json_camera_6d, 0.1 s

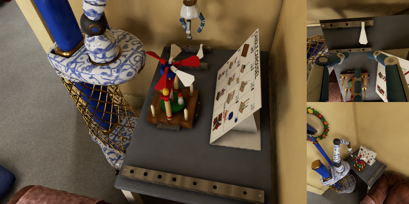R 182 -333 1198, 17 62 77, 66 51 -55, 52, tips 0 -34 147, 30 17 147, -29 17 147. Base. Camera 1694, -14 -64 -75
{"arm": {"position": [0.182, -0.333, 1.198], "rotation": [0.731, -0.600, 0.325, 0.661, 0.507, -0.553], "gripper": 0.052, "thumb": [0.000, -0.034, 0.147], "index": [0.030, 0.017, 0.147], "middle": [-0.029, 0.017, 0.147]}, "base": [0.000, 0.000, 0.000]}

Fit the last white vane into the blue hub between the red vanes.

{"arm": {"position": [0.214, -0.335, 1.248], "rotation": [0.507, -0.741, 0.439, 0.843, 0.322, -0.430], "gripper": 0.052, "thumb": [0.000, -0.034, 0.147], "index": [0.030, 0.017, 0.147], "middle": [-0.029, 0.017, 0.147]}, "base": [0.000, 0.000, 0.000]}
